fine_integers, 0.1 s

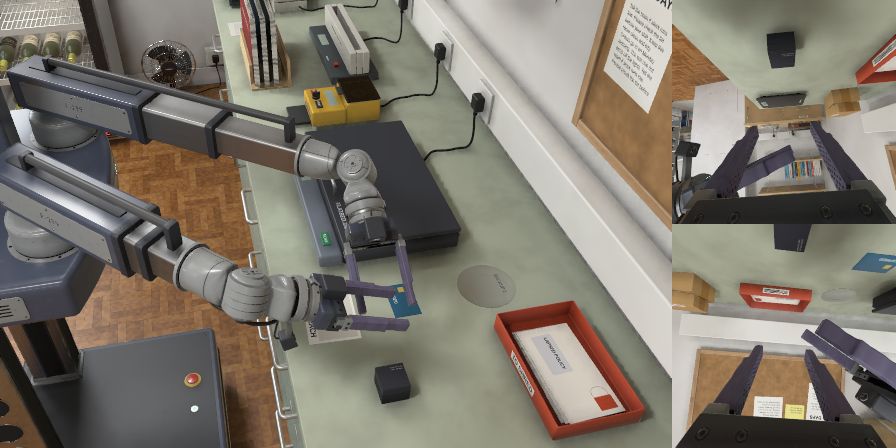R 596 -496 213, 93 1 -36, -1 100 0, 58. L 598 -454 181, 0 -87 -50, 100 0 0, 72. Camera 357 -1146 986, 17 73 -66, 98 -22 0
59618,-49592,21296,-66,19380,72,5800,59784,-45373,18069,15750,15845,-9169,7200

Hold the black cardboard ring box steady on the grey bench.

59558,-49588,18693,-66,19234,71,5800,59821,-45378,15309,15742,15839,-9175,7200
